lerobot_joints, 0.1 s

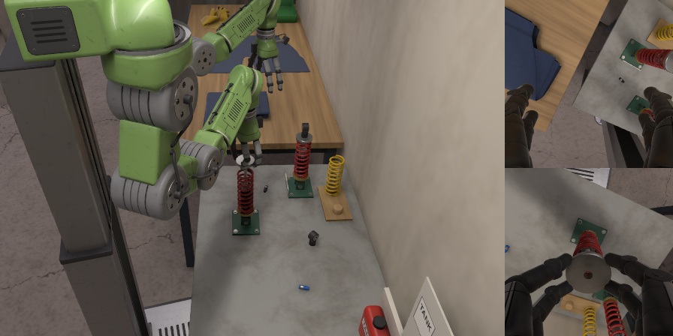R joints -54 -19 74 50 49 -133 3, 319 135 266, 0 0 -100, -18 98 0, 36, tips 19 -26 146, 18 26 146, -18 25 146, -18 -27 146. L joints 32 -6 88 28 125 141 -164, 465 440 359, 0 0 -100, 23 -97 0, 126, tips 18 74 147, 18 -74 147, -18 -74 147, -18 74 147. Torso joints 831. Base. Camera 71 -832 1038, 21 75 -63, 96 -26 1
{"right_j1.pos": -54.4, "right_j2.pos": -19.1, "right_j3.pos": 74.4, "right_j4.pos": 50.1, "right_j5.pos": 49.2, "right_j6.pos": -133.3, "right_j7.pos": 3.1, "right_grip.pos": 29, "right_thumb_x.pos": 19.3, "right_thumb_y.pos": -26.2, "right_thumb_z.pos": 145.6, "right_index_x.pos": 18.4, "right_index_y.pos": 26.0, "right_index_z.pos": 145.9, "right_middle_x.pos": -18.4, "right_middle_y.pos": 25.4, "right_middle_z.pos": 145.5, "right_ring_x.pos": -18.4, "right_ring_y.pos": -27.2, "right_ring_z.pos": 145.9, "left_j1.pos": 32.2, "left_j2.pos": -6.4, "left_j3.pos": 88.3, "left_j4.pos": 27.8, "left_j5.pos": 125.0, "left_j6.pos": 141.5, "left_j7.pos": -164.2, "left_grip.pos": 100, "left_thumb_x.pos": 18.4, "left_thumb_y.pos": 74.0, "left_thumb_z.pos": 146.6, "left_index_x.pos": 18.4, "left_index_y.pos": -74.1, "left_index_z.pos": 146.5, "left_middle_x.pos": -18.4, "left_middle_y.pos": -74.0, "left_middle_z.pos": 146.6, "left_ring_x.pos": -18.4, "left_ring_y.pos": 74.1, "left_ring_z.pos": 146.5, "t1.pos": 831.4, "forward.pos": 0.0, "left.pos": 0.0, "turn_left.pos": 0.0}

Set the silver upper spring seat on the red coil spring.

{"right_j1.pos": -54.4, "right_j2.pos": -18.8, "right_j3.pos": 72.7, "right_j4.pos": 50.5, "right_j5.pos": 48.0, "right_j6.pos": -131.5, "right_j7.pos": 2.0, "right_grip.pos": 17, "right_thumb_x.pos": 18.7, "right_thumb_y.pos": -6.1, "right_thumb_z.pos": 138.3, "right_index_x.pos": 19.4, "right_index_y.pos": -4.0, "right_index_z.pos": 133.9, "right_middle_x.pos": -17.4, "right_middle_y.pos": -3.7, "right_middle_z.pos": 134.5, "right_ring_x.pos": -17.4, "right_ring_y.pos": 3.7, "right_ring_z.pos": 133.9, "left_j1.pos": 32.2, "left_j2.pos": -6.4, "left_j3.pos": 88.3, "left_j4.pos": 27.8, "left_j5.pos": 125.0, "left_j6.pos": 141.5, "left_j7.pos": -164.2, "left_grip.pos": 100, "left_thumb_x.pos": 18.4, "left_thumb_y.pos": 74.0, "left_thumb_z.pos": 146.6, "left_index_x.pos": 18.4, "left_index_y.pos": -74.1, "left_index_z.pos": 146.5, "left_middle_x.pos": -18.4, "left_middle_y.pos": -74.1, "left_middle_z.pos": 146.5, "left_ring_x.pos": -18.4, "left_ring_y.pos": 74.1, "left_ring_z.pos": 146.5, "t1.pos": 831.5, "forward.pos": -0.1, "left.pos": 0.3, "turn_left.pos": 0.0}
